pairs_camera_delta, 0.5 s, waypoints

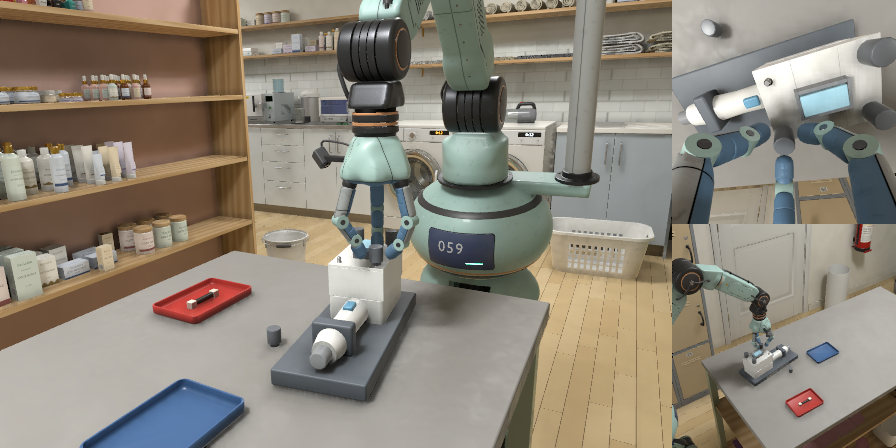R 55 29 697, 3 97 26, 92 -13 38, 29, tips 0 -23 147, 19 12 147, -19 12 147. Base. Camera 1145, -3 -97 -26

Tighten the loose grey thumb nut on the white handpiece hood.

position x=+0 y=+2 z=+0 rotation rx=-0.7 ry=-22.6 rz=-6.0 grip=-28 thumb thumb_x=+0 thumb_y=+14 thumb_z=-4 index index_x=-15 index_y=-9 index_z=-5 middle middle_x=+15 middle_y=-9 middle_z=-5 | base forward=+0 left=+0 turn_left=+0.0
